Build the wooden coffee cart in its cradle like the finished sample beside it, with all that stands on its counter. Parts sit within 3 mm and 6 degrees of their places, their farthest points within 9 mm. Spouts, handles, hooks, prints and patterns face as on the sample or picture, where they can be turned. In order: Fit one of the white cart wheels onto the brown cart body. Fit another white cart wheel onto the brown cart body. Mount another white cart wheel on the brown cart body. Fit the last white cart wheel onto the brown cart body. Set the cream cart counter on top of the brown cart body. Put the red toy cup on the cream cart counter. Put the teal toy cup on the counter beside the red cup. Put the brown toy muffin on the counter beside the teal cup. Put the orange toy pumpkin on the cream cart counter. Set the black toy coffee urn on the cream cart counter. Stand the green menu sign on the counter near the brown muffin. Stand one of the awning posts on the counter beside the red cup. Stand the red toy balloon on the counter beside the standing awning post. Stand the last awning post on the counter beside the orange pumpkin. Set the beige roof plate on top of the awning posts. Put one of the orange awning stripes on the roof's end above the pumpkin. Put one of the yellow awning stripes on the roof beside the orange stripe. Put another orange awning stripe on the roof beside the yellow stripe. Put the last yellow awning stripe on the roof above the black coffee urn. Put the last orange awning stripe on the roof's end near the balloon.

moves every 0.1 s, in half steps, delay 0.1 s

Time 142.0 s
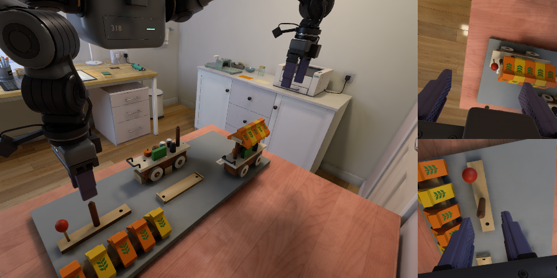C530 R437588331500600501426500567038e372486338 L569542419500600500434500425094e536458485

R475506457
R487504480
R496502493
hold
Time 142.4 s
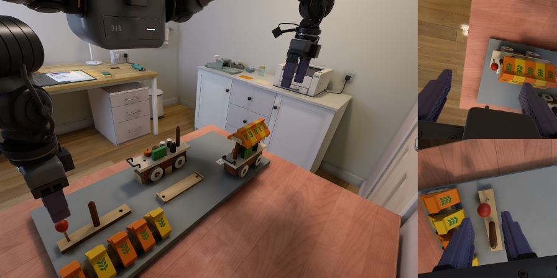C530 R431589320500600500426500567038e368488339 L569542419500600500434500425094e536458485

hold
R503516496
R503532494
R502540495
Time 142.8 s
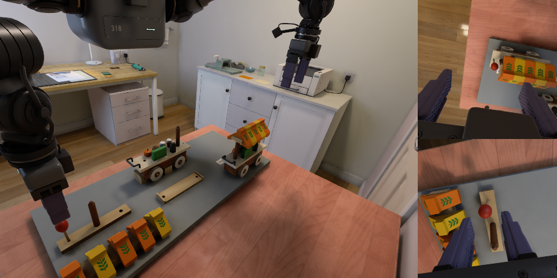C530 R431591320500600500426500567038e368488338 L569542419500600500434500425094e536458485

R501540497
R500538500e508524498
R502532499e506522499
R500518500e502514499
